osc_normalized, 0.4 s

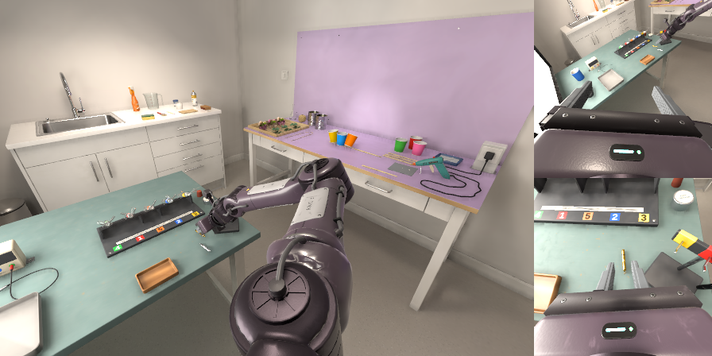R 429 -721 53, 63 -33 -71, -47 -88 0, 30. L 470 65 380, 34 -86 -39, -92 -22 -32, 110. Camera 71 -92 631, 16 -87 -47, -98 -18 0

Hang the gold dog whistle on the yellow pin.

[0.016, -0.006, -0.016, -0.004, 0.004, 0.002, 0.46, 0.000, 0.000, 0.000, 0.000, 0.000, 0.000, -1.00]
